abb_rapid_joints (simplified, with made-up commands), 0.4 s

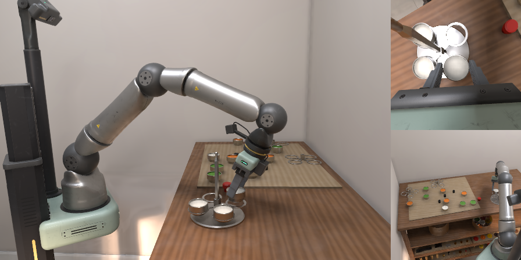R joints 42 42 -13 70 10 94 0, 391 -404 75, -24 35 -90, 83 56 0, 52. Torso joints 388. Base. Camera -73 -1094 406, 44 88 -19, 89 -45 -3
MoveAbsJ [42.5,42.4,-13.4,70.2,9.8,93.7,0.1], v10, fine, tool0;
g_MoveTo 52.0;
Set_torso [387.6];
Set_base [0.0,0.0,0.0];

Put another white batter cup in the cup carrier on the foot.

MoveAbsJ [42.4,43.4,-13.3,71.8,10.0,91.1,-0.1], v60, fine, tool0;
g_MoveTo 67.0;
Set_base [-0.1,-0.1,0.0];
